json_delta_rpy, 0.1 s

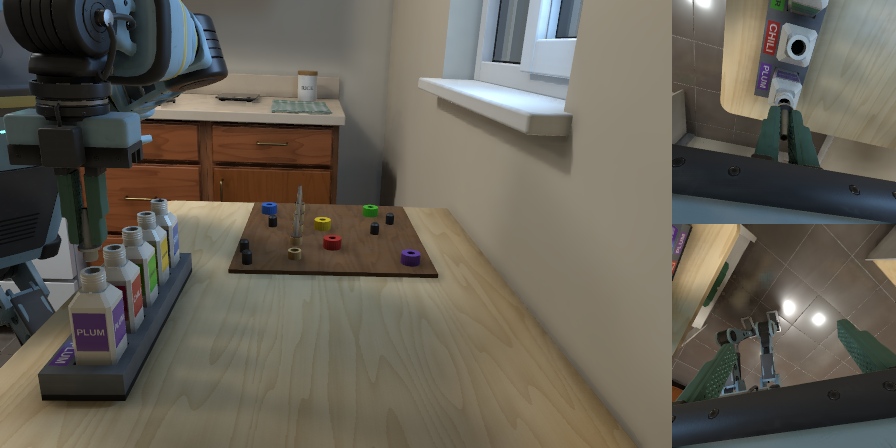R 358 -279 1041, 0 0 -100, 0 -100 0, 110. L 552 -57 960, -1 0 -100, 76 65 -1, 10. Base. Camera 1062 -317 1153, -56 76 -32, 80 60 4

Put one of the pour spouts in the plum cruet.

{"left": {"position": {"x": 0.9, "y": 0.5, "z": -4.0}, "grip": 0.00}}
